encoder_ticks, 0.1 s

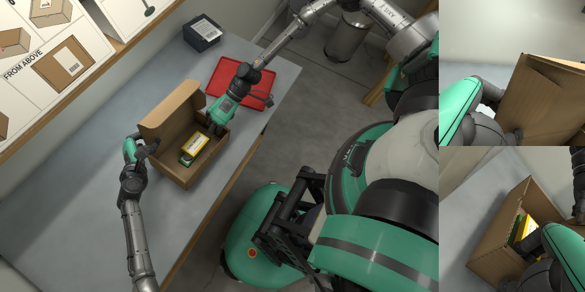R joints 101 34 -141 96 14 15 51, 443 -55 38, 18 17 -97, 1 98 17, 3, tips 15 31 124, 25 49 125, 5 50 124, -10 44 56, -22 41 51. L joints 64 54 -86 87 134 -16 0, 555 116 124, -5 -82 -57, -100 6 0, 4, tips 15 -38 123, 23 -58 124, 6 -57 123, -10 -42 57, -22 -41 52. Torso joints 316. Base. Camera 227 320 814, 20 -38 -90, -83 -55 5
3196,2434,447,3145,2203,2220,2629,3,15,31,124,25,49,125,5,50,124,-10,44,56,-22,41,51,2774,2667,1074,3039,3577,1864,2046,4,15,-38,123,23,-58,124,6,-57,123,-10,-42,57,-22,-41,52,316,0,0,2048

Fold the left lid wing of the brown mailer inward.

3170,2434,455,3126,2203,2228,2621,0,19,67,108,19,35,118,5,37,116,-10,43,56,-21,40,52,2773,2662,1078,3029,3579,1858,2044,6,15,-37,123,23,-59,124,6,-58,123,-10,-42,59,-21,-41,53,315,0,0,2048
